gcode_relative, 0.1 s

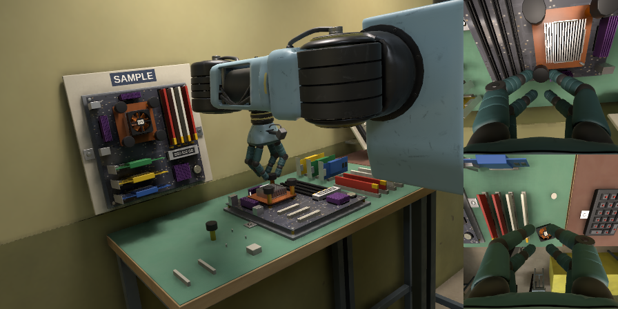R 385 -326 126, 0 0 -100, 0 -100 0, 16, tips 19 -16 131, 19 16 131, -19 16 131, -19 -17 131. L 532 -14 73, 0 0 -100, 10 99 0, 20, tips 19 18 131, 19 -18 131, -19 -13 130, -19 14 130. Base. Camera -227 592 350, 82 -54 -22, -57 -82 -11

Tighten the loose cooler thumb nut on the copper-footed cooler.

T2 G91 G1 X-2.2 Y-3.0 Z0.8 A0.0 B0.3 C-13.0 S2.4
T2 M100 (thumb) 0.3 -9.3 -9.3
T2 M100 (index) 0.0 9.7 -16.3
T2 M100 (middle) 0.0 9.9 -15.0
T2 M100 (ring) 0.0 -10.6 -15.9
